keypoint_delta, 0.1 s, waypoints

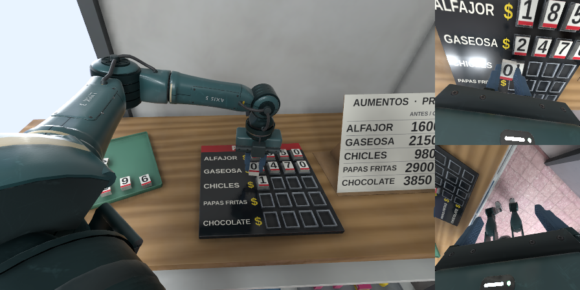R 335 235 113, 0 100 0, 76 0 -64, 110. L 104 434 420, 1 100 0, 99 -1 -11, 27. Base. Head 40 40. Camera 508, 0 64 77, 100 0 0

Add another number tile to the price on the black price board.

R500500500501500500501501500 L574517484473500504526499493 B500500501 E498500
